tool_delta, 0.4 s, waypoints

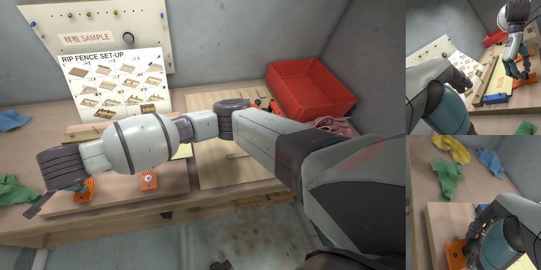R -408 569 209, -1 100 -1, -85 0 52, 21, tips 18 38 152, 34 79 154, 9 79 154. L -710 414 187, 26 94 23, -71 35 -62, 119, tips 21 14 152, 30 -130 154, 6 -130 154. Base. Head -27 54. Camera 654, 0 81 59, 100 0 0

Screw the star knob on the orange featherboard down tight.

R501499500500500500502t500499500i500501500m500501500 L500499500m500500500 B500500500 E500500
